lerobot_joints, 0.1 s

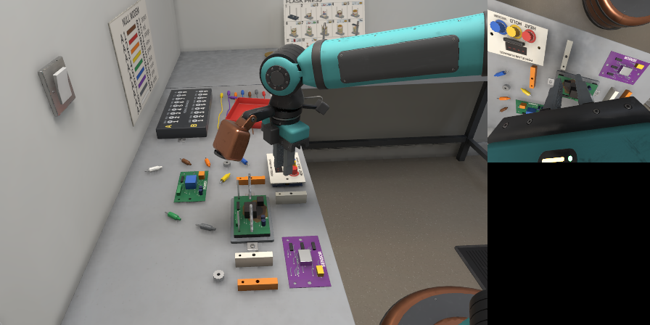R joints 6 -6 110 0 76 -57, 582 -60 921, 0 0 -100, -78 63 0, 25. Base. Camera 422 576 1372, 31 -77 -56, -94 -35 -4
{"j1.pos": 6.4, "j2.pos": -6.3, "j3.pos": 110.4, "j4.pos": -0.2, "j5.pos": 75.7, "j6.pos": -57.3, "grip.pos": 23, "forward.pos": 0.0, "left.pos": 0.0, "turn_left.pos": 0.0}

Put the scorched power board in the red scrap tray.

{"j1.pos": 4.2, "j2.pos": -5.4, "j3.pos": 106.4, "j4.pos": -0.2, "j5.pos": 78.8, "j6.pos": -67.5, "grip.pos": 23, "forward.pos": -0.1, "left.pos": -0.1, "turn_left.pos": 0.0}
